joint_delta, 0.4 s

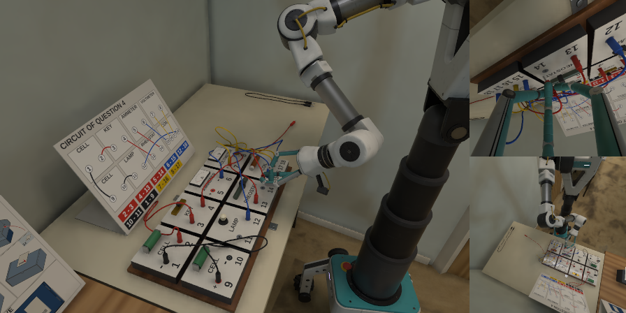R joints 71 -2 -137 112 33 -107 123, 436 11 91, 70 -34 -63, 71 36 60, 16, tips 0 3 195, 17 10 197, 19 -10 178. Torso joints 517. Base. Camera 444 753 711, 9 -79 -60, -99 -12 0

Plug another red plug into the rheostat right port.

R483534445523356510622485t500507497i484491494m499499500 B500500500
